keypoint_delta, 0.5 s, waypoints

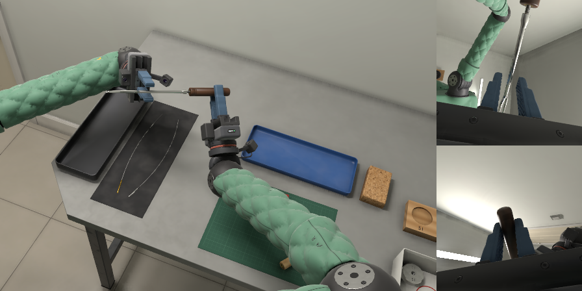R 62 767 780, -16 -49 86, -30 85 43, 18. L -93 736 738, 33 -40 -85, 5 -90 44, 24. Camera 1018, 7 78 63, 100 -9 0

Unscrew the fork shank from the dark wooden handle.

R501500500494516509505485493 L500477508499542475493548491
